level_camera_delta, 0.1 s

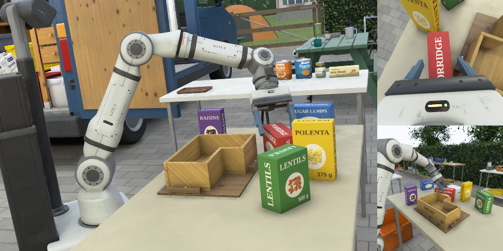R 212 346 1273, 6 80 -59, -99 0 -10, 86. Base. Camera 442, -3 23 97, 99 12 0

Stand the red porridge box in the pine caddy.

R501505497500500500497 B500500500
